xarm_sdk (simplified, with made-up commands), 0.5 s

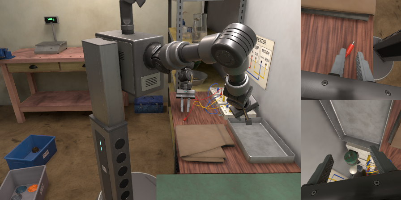R 341 -527 155, 73 12 -67, -61 55 -57, 77. L 297 -174 56, -44 -39 -81, -67 74 1, 22. Base. Camera -604 -981 672, 57 71 -41, 77 -63 -3
right.set_servo_cartesian([340.8, -526.9, 154.9, -139.7, 28.7, -109.9])
right.set_gripper_position(592)
left.set_servo_cartesian([297.3, -174.1, 55.8, 179.4, -35.9, -137.7])
left.set_gripper_position(173)
base.move(0.0, 0.0, 0.0)

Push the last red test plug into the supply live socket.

right.set_servo_cartesian([340.8, -527.2, 154.7, -139.7, 28.7, -109.9])
left.set_servo_cartesian([284.4, -186.3, 20.7, 179.6, -35.9, -139.7])
left.set_gripper_position(204)
